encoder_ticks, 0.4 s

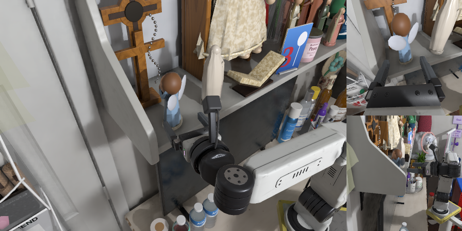R joints -37 4 78 97 -98 84, 514 74 71, 49 -86 -14, -87 -50 0, 68. Camera 466 451 438, 14 -73 -67, -99 -16 -3
1625,2099,2937,3156,931,3001,68

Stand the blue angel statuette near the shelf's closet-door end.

1531,2132,2870,3136,834,2977,68
